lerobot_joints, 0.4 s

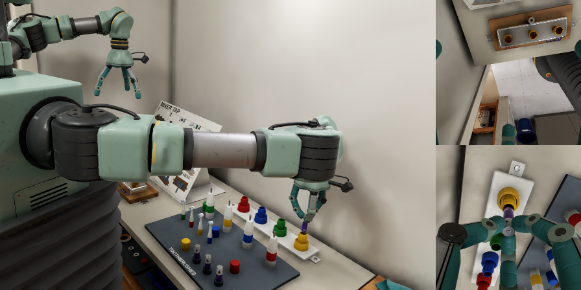R joints 89 56 -98 73 -119 98 21, 547 -458 115, 0 -2 -100, -83 56 -1, 9, tips 0 -12 146, 11 6 146, -11 6 145. L joints 114 35 -101 71 -116 124 -98, 576 271 338, 0 0 -100, 0 -100 0, 142, tips 0 82 147, 71 -41 147, -71 -41 147. Torso joints 376. Base. Camera -285 -644 593, 81 47 -34, 52 -85 7
{"right_j1.pos": 89.4, "right_j2.pos": 56.1, "right_j3.pos": -98.0, "right_j4.pos": 72.9, "right_j5.pos": -118.8, "right_j6.pos": 98.1, "right_j7.pos": 20.9, "right_grip.pos": 6, "right_thumb_x.pos": 0.0, "right_thumb_y.pos": -12.1, "right_thumb_z.pos": 145.8, "right_index_x.pos": 10.8, "right_index_y.pos": 6.5, "right_index_z.pos": 145.9, "right_middle_x.pos": -10.9, "right_middle_y.pos": 6.3, "right_middle_z.pos": 145.3, "left_j1.pos": 113.8, "left_j2.pos": 35.4, "left_j3.pos": -100.6, "left_j4.pos": 70.8, "left_j5.pos": -115.9, "left_j6.pos": 123.6, "left_j7.pos": -98.0, "left_grip.pos": 100, "left_thumb_x.pos": 0.0, "left_thumb_y.pos": 82.0, "left_thumb_z.pos": 146.6, "left_index_x.pos": 71.1, "left_index_y.pos": -41.0, "left_index_z.pos": 146.5, "left_middle_x.pos": -71.1, "left_middle_y.pos": -41.0, "left_middle_z.pos": 146.5, "t1.pos": 375.8, "forward.pos": 0.0, "left.pos": 0.0, "turn_left.pos": 0.0}

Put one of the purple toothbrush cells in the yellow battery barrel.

{"right_j1.pos": 87.1, "right_j2.pos": 55.6, "right_j3.pos": -97.6, "right_j4.pos": 72.1, "right_j5.pos": -118.6, "right_j6.pos": 95.7, "right_j7.pos": 21.8, "right_grip.pos": 0, "right_thumb_x.pos": 0.0, "right_thumb_y.pos": -3.3, "right_thumb_z.pos": 141.7, "right_index_x.pos": -0.2, "right_index_y.pos": 0.3, "right_index_z.pos": 139.9, "right_middle_x.pos": -0.4, "right_middle_y.pos": 0.8, "right_middle_z.pos": 139.7, "left_j1.pos": 113.8, "left_j2.pos": 35.4, "left_j3.pos": -100.6, "left_j4.pos": 70.8, "left_j5.pos": -115.9, "left_j6.pos": 123.6, "left_j7.pos": -98.0, "left_grip.pos": 100, "left_thumb_x.pos": 0.0, "left_thumb_y.pos": 82.0, "left_thumb_z.pos": 146.6, "left_index_x.pos": 71.1, "left_index_y.pos": -41.1, "left_index_z.pos": 146.5, "left_middle_x.pos": -71.1, "left_middle_y.pos": -41.0, "left_middle_z.pos": 146.5, "t1.pos": 375.8, "forward.pos": 0.2, "left.pos": 0.2, "turn_left.pos": 0.0}
